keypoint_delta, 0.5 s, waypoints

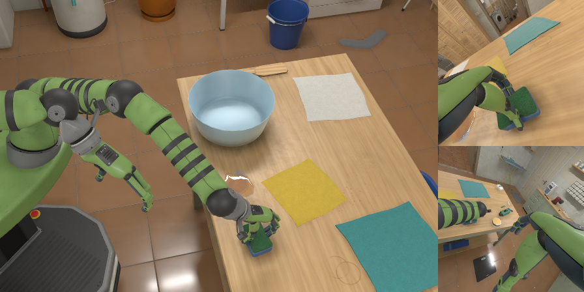R -213 910 620, 0 100 0, 85 0 -53, 118, tips 15 -28 141, 23 110 144, 6 110 144. L 121 1256 698, 0 100 0, -92 0 -39, 58, tips 15 -3 146, 23 -76 144, 6 -77 144. Camera 1285, 1 77 64, 100 -1 0

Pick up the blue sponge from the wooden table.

R500500500500500500500500500 L499489505539499515461499483t501476502i499517498m500514498
